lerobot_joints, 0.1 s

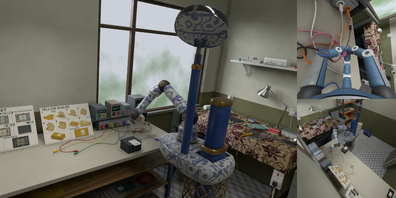R joints 6 59 37 107 76 -83 30, 587 -4 99, 48 -71 -53, -57 -70 43, 6, tips 0 -12 146, 6 4 143, -10 9 147. Torso joints 528. Base. Camera -876 1141 818, 75 -61 -26, -61 -79 9
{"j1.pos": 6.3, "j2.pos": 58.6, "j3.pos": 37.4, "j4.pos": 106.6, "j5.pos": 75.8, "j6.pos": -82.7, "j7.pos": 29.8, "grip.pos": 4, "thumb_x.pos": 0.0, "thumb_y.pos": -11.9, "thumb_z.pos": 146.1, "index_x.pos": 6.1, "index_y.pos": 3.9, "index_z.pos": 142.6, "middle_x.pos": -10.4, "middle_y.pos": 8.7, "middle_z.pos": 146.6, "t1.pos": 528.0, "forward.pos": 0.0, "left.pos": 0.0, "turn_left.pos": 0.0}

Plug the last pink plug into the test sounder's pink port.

{"j1.pos": 8.2, "j2.pos": 55.6, "j3.pos": 37.0, "j4.pos": 111.3, "j5.pos": 69.0, "j6.pos": -77.4, "j7.pos": 28.2, "grip.pos": 0, "thumb_x.pos": 0.0, "thumb_y.pos": -2.6, "thumb_z.pos": 141.2, "index_x.pos": 2.0, "index_y.pos": 1.6, "index_z.pos": 140.2, "middle_x.pos": 1.5, "middle_y.pos": -0.8, "middle_z.pos": 139.3, "t1.pos": 528.0, "forward.pos": 0.2, "left.pos": 0.0, "turn_left.pos": 0.0}
